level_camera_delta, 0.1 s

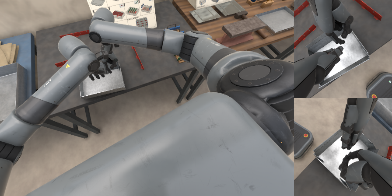R -155 539 452, 45 87 18, -80 49 -35, 0, tips 36 77 94, 30 110 121, 6 40 65, -13 37 60. L -213 531 300, 21 83 -52, 31 -56 -76, 28, tips 58 -103 74, 33 -143 97, 6 -153 101, -22 -144 97. Base. Camera 1458, 0 91 42, 100 0 0

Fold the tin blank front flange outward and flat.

R501499498t500500500i500500500m500500500r500499500 L501500499500500500501t500500501i500499500m500500500r500500500
